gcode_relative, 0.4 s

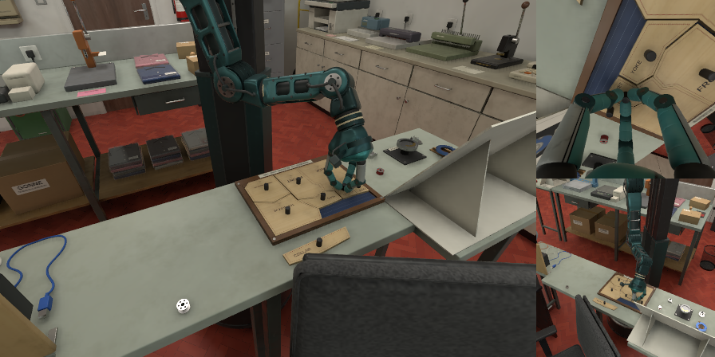R 169 423 29, -1 1 -100, -71 -71 0, 8, tips 0 -12 152, 11 6 152, -10 6 153. Base. Camera 750 432 463, -75 -28 -60, -33 94 -3

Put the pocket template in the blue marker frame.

G91 G1 X-0.1 Y0.1 Z6.1 A0.0 B0.0 C0.0 S17.9
M100 (thumb) 0.0 -7.3 0.4
M100 (index) 7.4 3.6 0.5
M100 (middle) -7.9 3.6 0.5
